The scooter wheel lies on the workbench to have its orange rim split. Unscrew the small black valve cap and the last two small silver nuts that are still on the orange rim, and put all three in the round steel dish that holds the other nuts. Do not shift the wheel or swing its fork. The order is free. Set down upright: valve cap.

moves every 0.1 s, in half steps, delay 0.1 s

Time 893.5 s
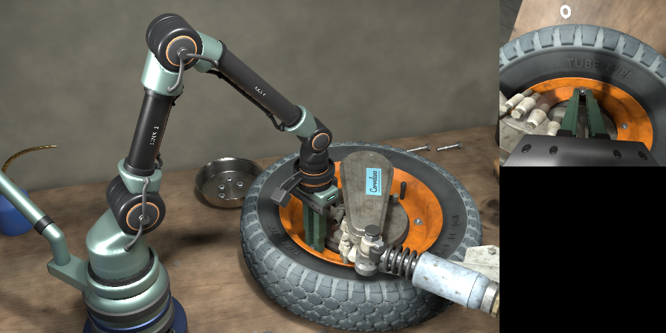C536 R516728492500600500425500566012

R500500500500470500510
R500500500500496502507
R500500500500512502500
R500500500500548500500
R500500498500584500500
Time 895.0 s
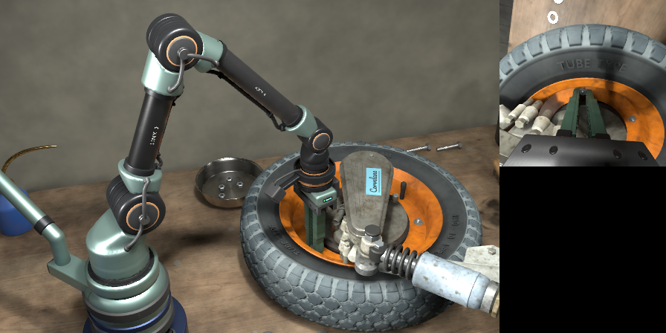C536 R516728492500600500446500584012

R498500500500434500504
R500500500500468500510
R500500500500494500507
R500500500500512500500
R500500500500548500500
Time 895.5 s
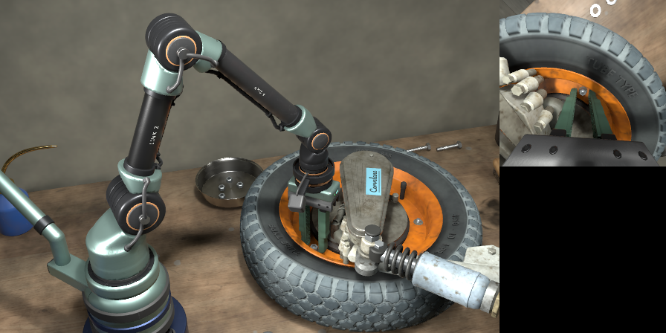C536 R516728492500600500412500548022

R500500498500584500500
R502500498500602500500
R502500498500598500500
R500500500500566500500
R500500500500530500489
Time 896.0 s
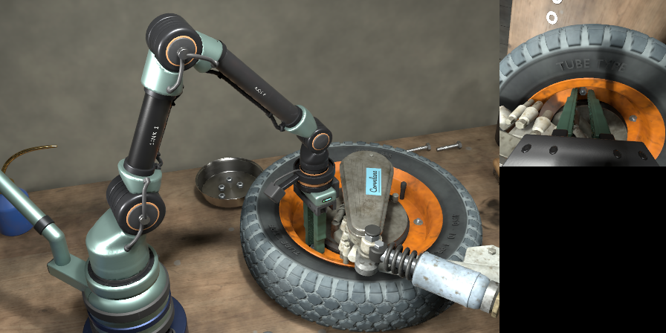C536 R516728492500600500463500593019

R500500500500506500500
R500500500500488500500
R500500500500452500500
R500500502500416500500
R498500502500400500500
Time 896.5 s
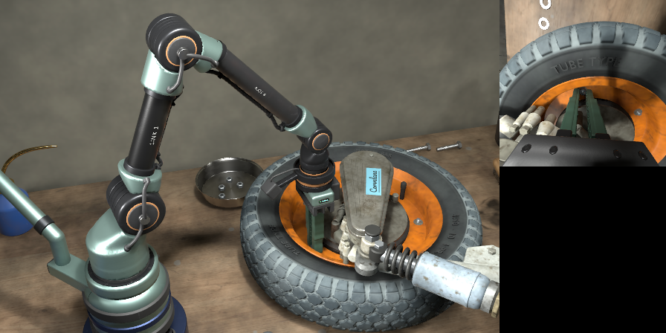C536 R516728492500600500454500589012

R498500502500402500495
R498500500500434500500
R498500500500470500510
R500500500500494502507
R500500500500512502500
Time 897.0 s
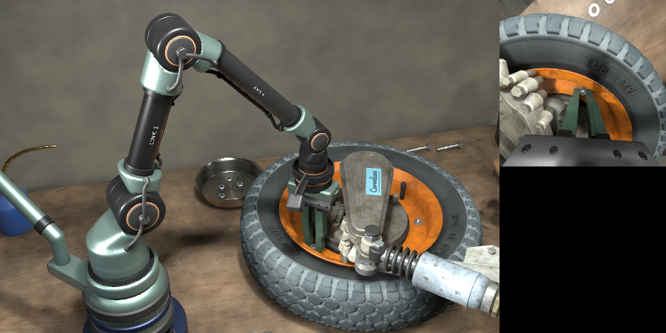C536 R516728492501600500413500549012

R500500500500548500500
R500500498500584500500
R502500498500604500500
R502500498500604500500
R500500500500568500500
